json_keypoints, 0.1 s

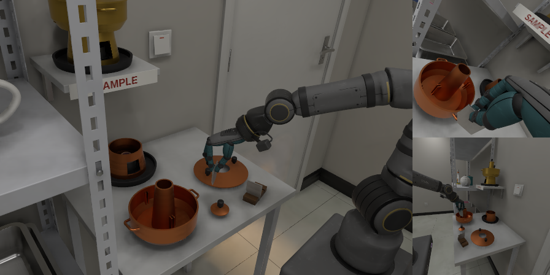R 394 196 968, 6 10 -99, 87 48 10, 0, tips 13 33 105, 18 44 106, 3 45 105. Base. Camera -37 712 1427, 58 -65 -49, -71 -70 7
{"arm": {"points": [387.0, 184.1, 1087.6, 385.5, 191.6, 967.4, 402.9, 201.2, 969.5], "thumb": [13.1, 33.0, 104.5], "index": [17.9, 43.8, 105.9], "middle": [3.4, 44.5, 105.4]}, "base": [0.0, 0.0, 0.000]}

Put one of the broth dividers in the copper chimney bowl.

{"arm": {"points": [387.5, 206.9, 1087.2, 384.5, 214.9, 967.1, 399.5, 228.0, 969.3], "thumb": [14.0, 44.6, 100.4], "index": [17.0, 36.0, 102.9], "middle": [4.1, 41.1, 104.0]}, "base": [-0.2, -0.1, 0.000]}
